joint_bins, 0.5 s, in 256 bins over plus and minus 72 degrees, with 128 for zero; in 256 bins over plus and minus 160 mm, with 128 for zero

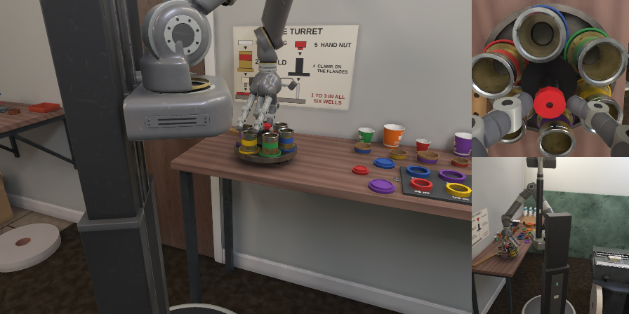R joints -17 44 46 120 -62 46 -147, 314 380 132, -2 0 -100, -61 -79 1, 38, tips 0 -32 176, 30 125 157, 0 29 178, -30 125 157. Torso joints 890. Base. Camera 115 -693 458, 8 92 -39, 100 -9 -1

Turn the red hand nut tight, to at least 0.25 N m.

128 128 128 128 128 128 128 24 128 154 117 128 118 136 128 91 109 128 118 135 128 128 128 128
